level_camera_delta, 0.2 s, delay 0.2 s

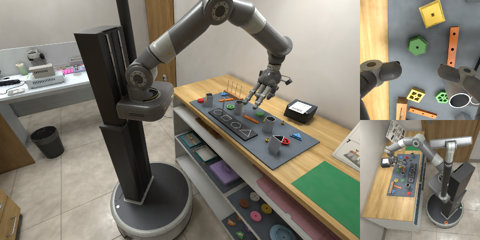R 456 490 872, 0 100 0, -83 0 -55, 48, tips 0 -37 158, 30 125 157, 0 34 160, -30 125 157. Base. Camera 605, -1 58 82, 100 2 0

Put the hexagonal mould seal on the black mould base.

R501558507500501500501t500500500i500499500m500500500r500500500 B500500500
